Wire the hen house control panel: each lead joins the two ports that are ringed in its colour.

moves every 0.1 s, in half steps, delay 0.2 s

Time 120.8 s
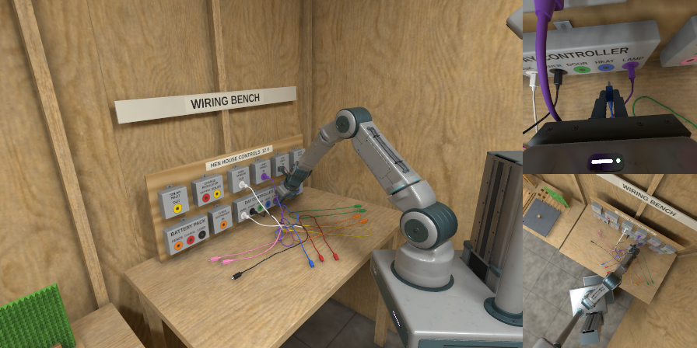C518 R509643574459582540570500571011e570536495

hold
hold
R500500500
hold
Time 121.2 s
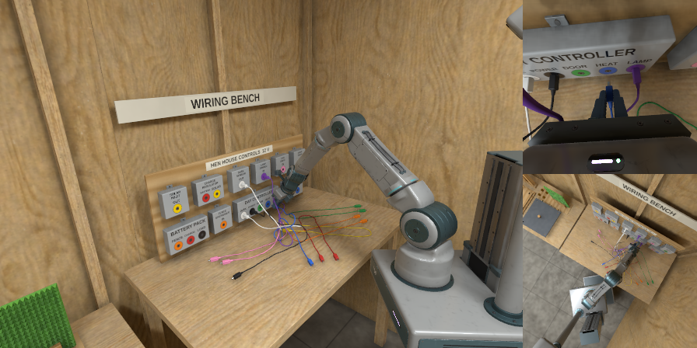C518 R507645575459582540570500571011e569539497

hold
hold
hold
hold
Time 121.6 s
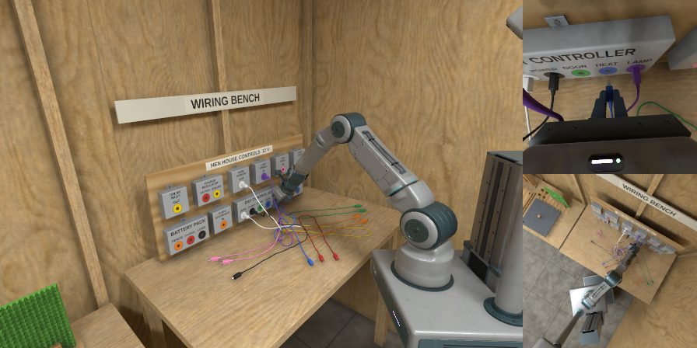C518 R507645575459582540570500571011e569539497

R498500500
R495500503
R492500508
R492500508
R492500508
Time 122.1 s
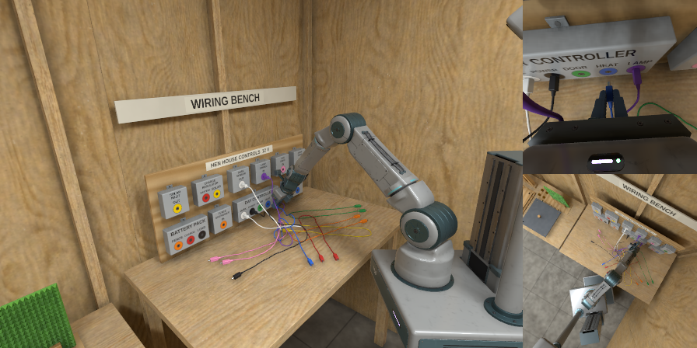C518 R507645575459582540570500571011e569539497

R492500508
R490500509
R490500509
R492500508
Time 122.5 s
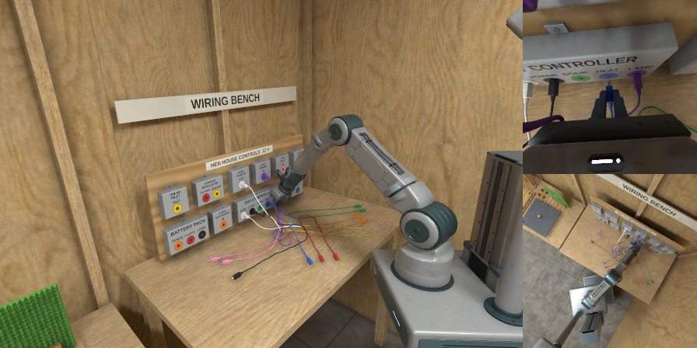C518 R505645577459582540570500571011e566541497

R492500510
R492500510
R490500509
R490500509
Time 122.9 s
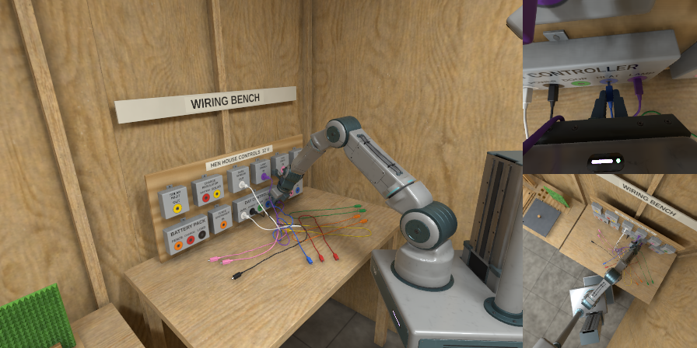C518 R503646579459582540570500571011e565542497

R488500511
R487500514
R484500517500500502500
R484500517
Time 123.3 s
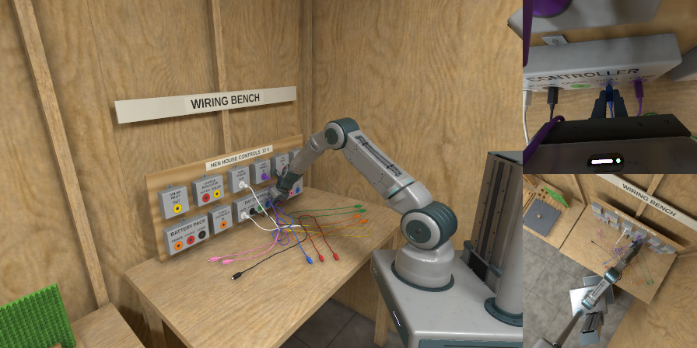C518 R502645580460582540570500571011e563544497

R484500517
R478500520
R497504503500500500500
R497502503502500501500
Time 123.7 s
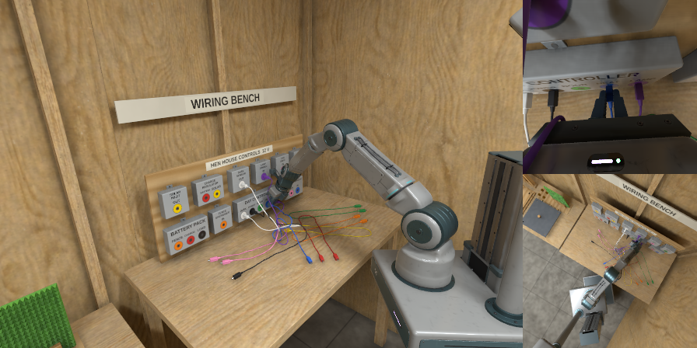C518 R502645581460583539570501571011e562545497

hold
hold
hold
hold
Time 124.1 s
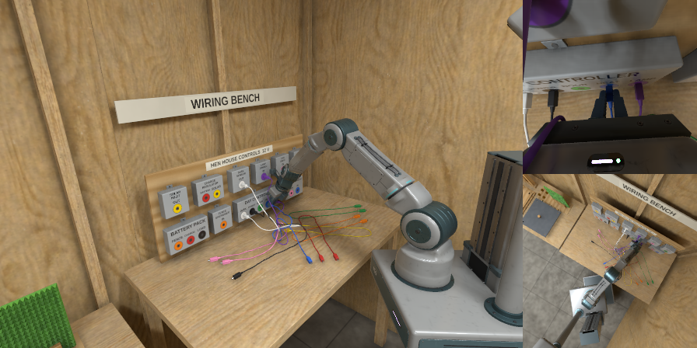C518 R502645581460583539570500571011e563544497

R498500500502500501500
R500500498
hold
hold
R500500498500500500519
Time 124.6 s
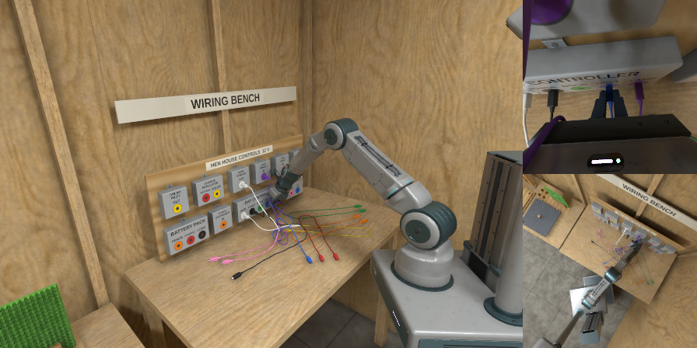C518 R502646580459582540570500571011e563544497

hold
hold
hold
R502496501
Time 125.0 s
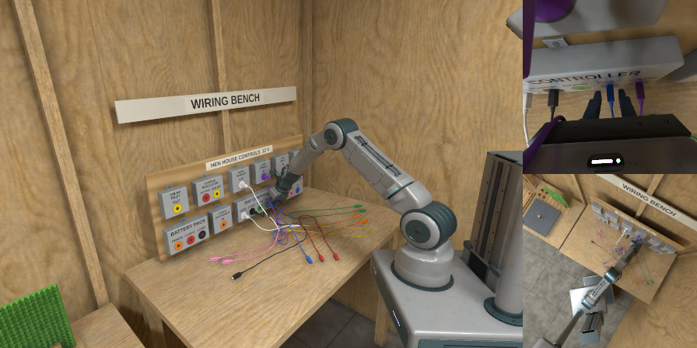C518 R502646580459582540570500571030e563544497

R508482498
R518468499
R542462512
R566470525
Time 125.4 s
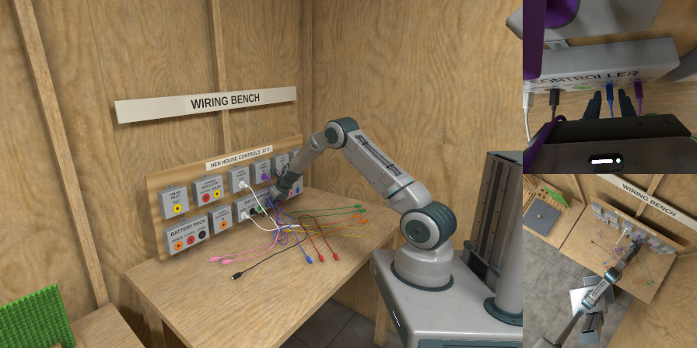C518 R502643580459582540570500571030e564543497

R580476538
R584478539
R582472539
R575460535
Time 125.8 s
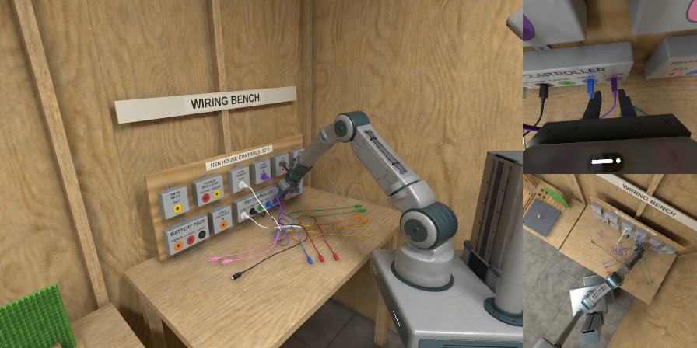C518 R518637587459582540570500571030e575538499

R554434526
R528408512500498500500
R510390499500496500500
R503390489500492500500
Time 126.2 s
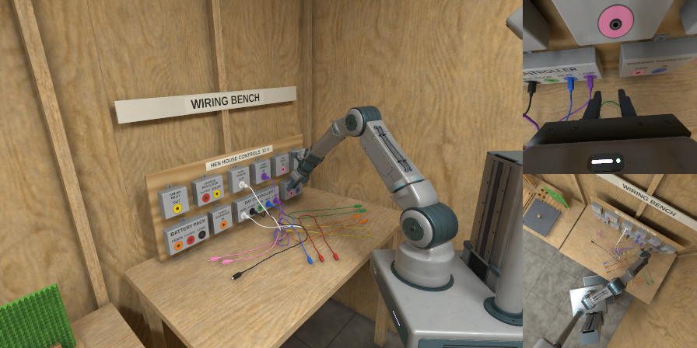C518 R529625592459582540570500571030e583532498

R501408465500476500500
R501432440500460500500
R506466424500448500500
R507494420500444498500
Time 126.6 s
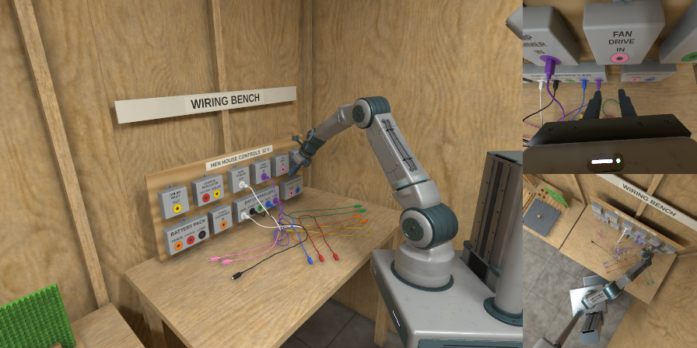C518 R529606586453582534558500581030e588524490

R504510418500442498500
R502512417500442500500
R504512417498440500500
R506512416498442500500
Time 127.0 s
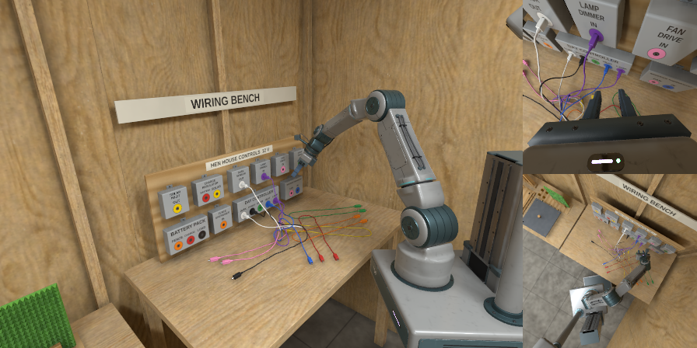C518 R530606569444582514523499597030e597521488

R504512417498442500500
R504512417500442500500
R504512417500442498500
R504510418500442498500
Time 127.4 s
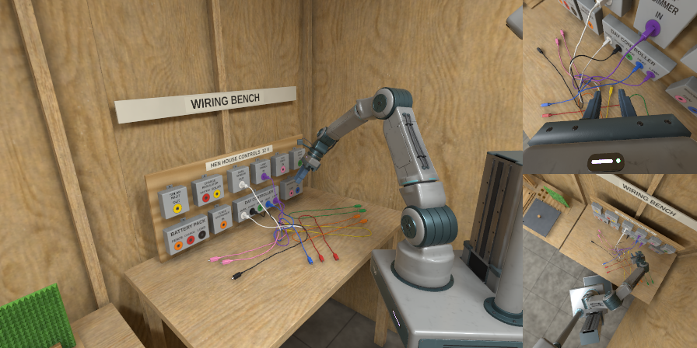C518 R532608552443582490483500598030e601520488

R506510416500442500500
R506510418500442500500
R504510417498442500500
R502510417498442499500
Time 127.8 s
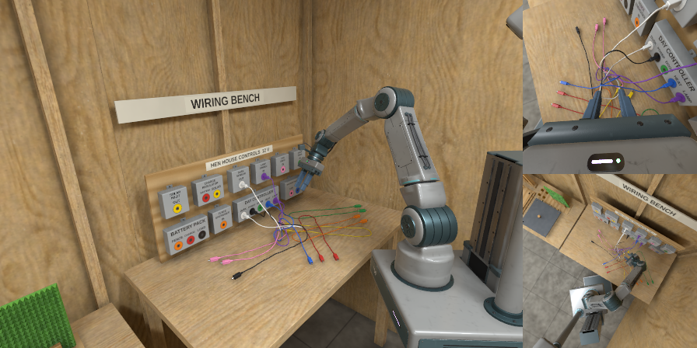C518 R533610536452582469445499584030e601520487

R504512417500442498500
R506510418500444500500
R506510416500444500500
R504510418500442500500
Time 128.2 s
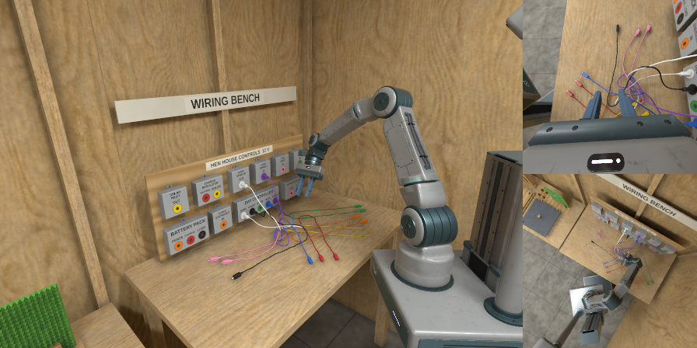C518 R533612521466582454420500559030e600520487

R502510417500442498500
R504510417500442498500
R504514417500444500500
R504522418500444500500
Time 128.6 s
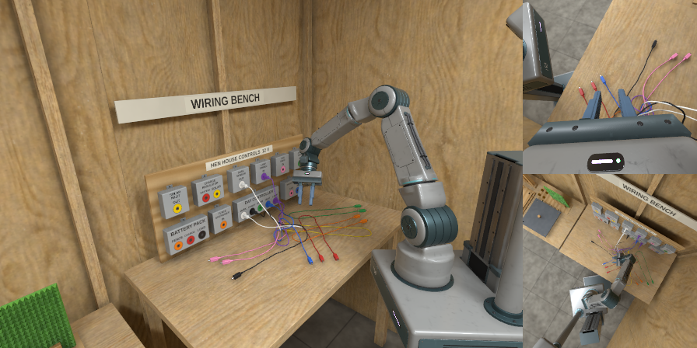C518 R535614503489582444402500519030e596519484

R504546427500448500500
R502572435500456498500
R502596458498470500500
R501606479500484500500
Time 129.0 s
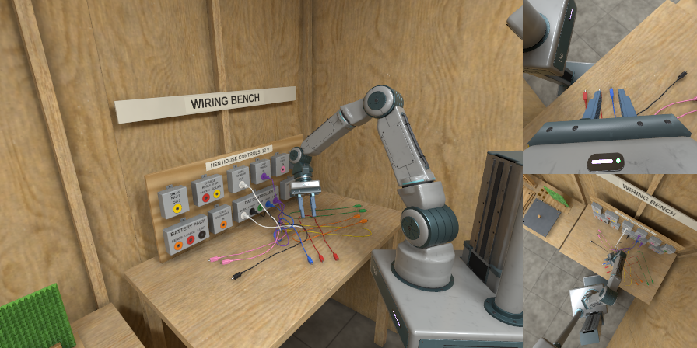C518 R536623487510582444402500483030e590520485

R500602494
R500590498
R500570500
R500550502
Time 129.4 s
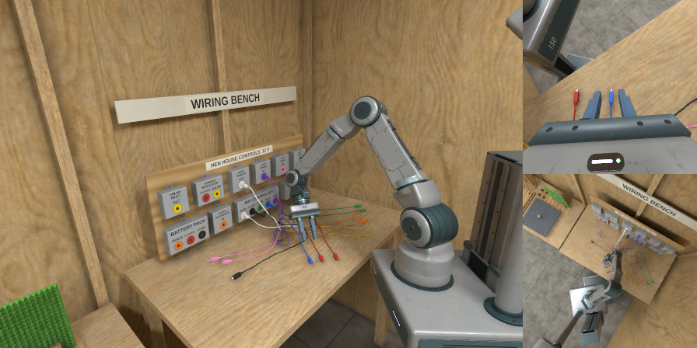C518 R536643484514582444403500476030e583530495

R500524500
R500508500
hold
hold
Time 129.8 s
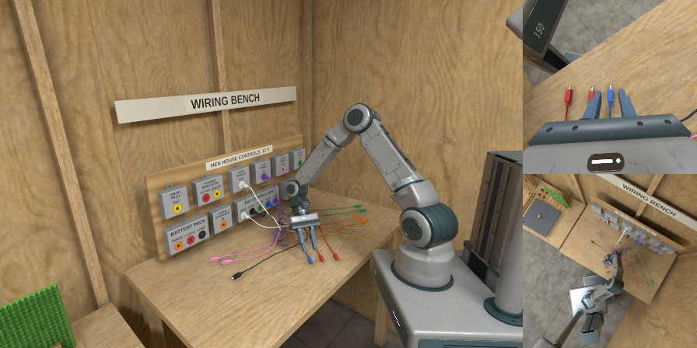C518 R536649485514582444403500476030e581534498

hold
R500504500500502500500
R500508500500504500500
R500510500
R500510500500504500500
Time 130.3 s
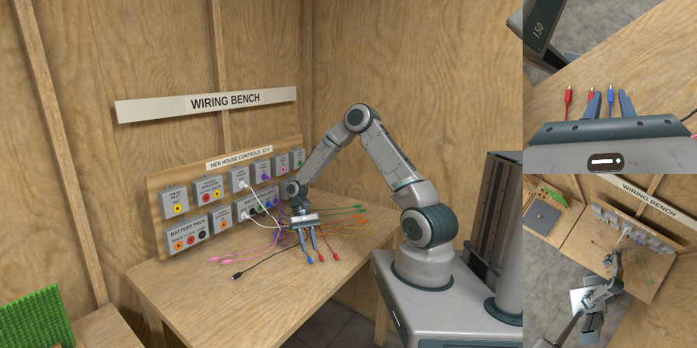C518 R536650484513582444403500477030e581534498

R500512500500504500500
R500512500500506500500
R500512500
R500510500500504500500
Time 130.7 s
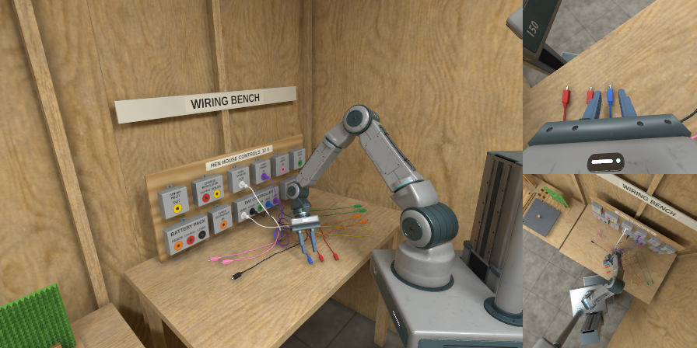C518 R536652485512582444402500480030e581535499

R500510498500504500500
R500510498500506500500
R500510500
R500510500500504500500
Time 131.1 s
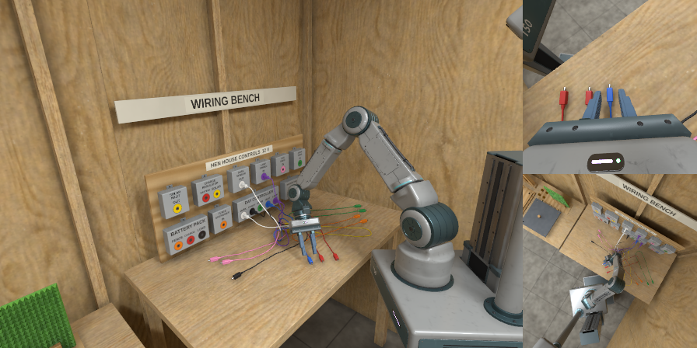C518 R536654484510582444402500482030e581536500

R500512500e494504501
R500512500e492506502
R500512500e495506503
R500512500e497508505
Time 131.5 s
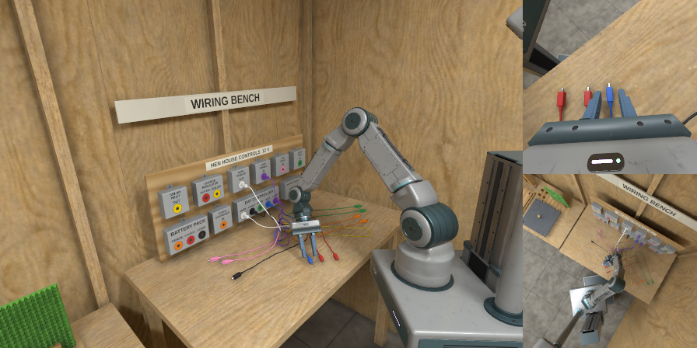C518 R536657484509582443401500485030e580537501

R500512500e497506505
R500510500e495506505
R500508500e497504505
R500508500e499504502
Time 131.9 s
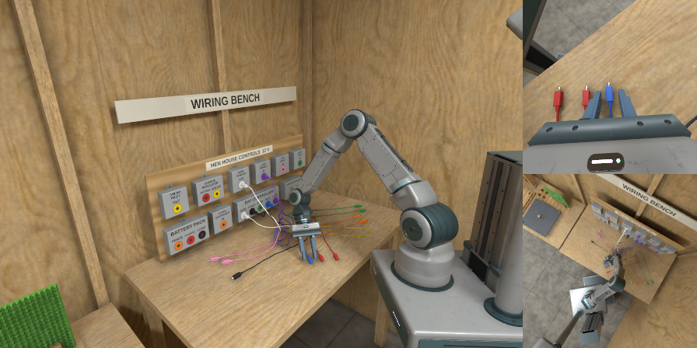C518 R536659484509582443401500485030e579539502

R500506498
R500506498
R500506498
R500500500
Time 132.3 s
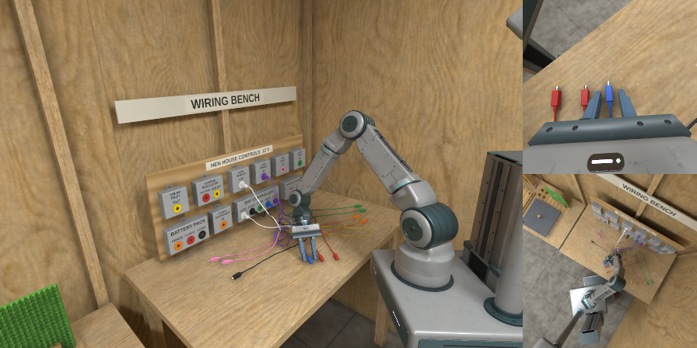C518 R536660484509582443401500485030e579539502

hold
hold
hold
hold
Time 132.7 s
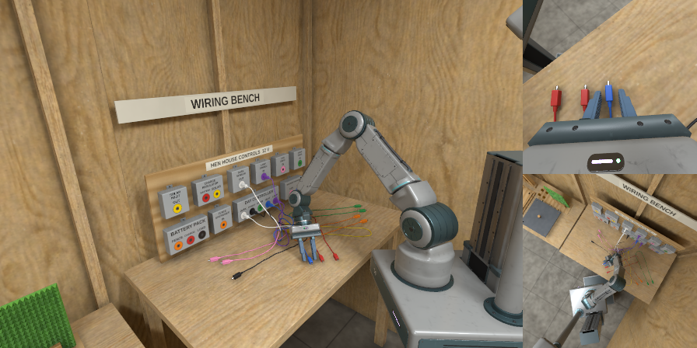C518 R536660485509582443401500485030e579540502

hold
R500500500500500500469
hold
hold
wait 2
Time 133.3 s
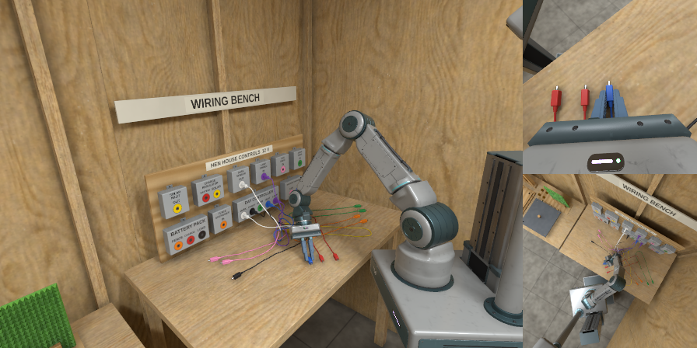C518 R536660485509582443401500485011e579539502

hold
R501480498
R502458500
R501430506500504500500
R502412516500508500500
R506400533500514500500
R510398547498522500500
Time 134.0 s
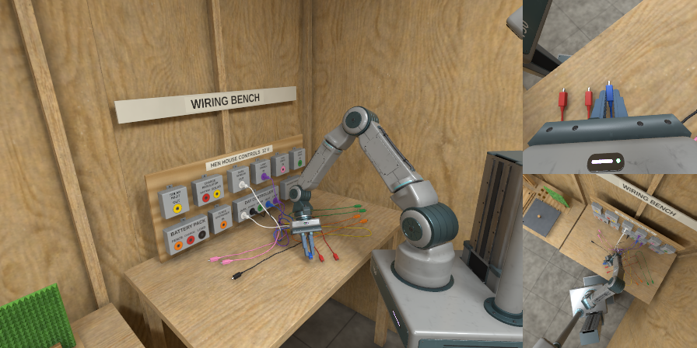C518 R536650485508582443401500487011e583532497

R513404561498528500500
R514410571498534500500
R516422580500542500500
R517436593500548500500
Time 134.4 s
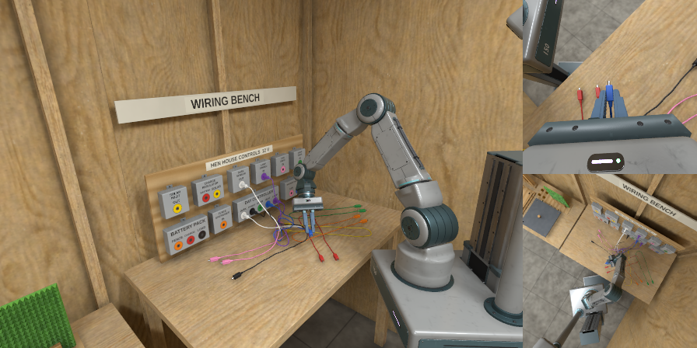C518 R538631495499582443400500502011e593523490

R519458598500554500500
R519476600498558500500
R519488598500560500500
R517494599500558500500
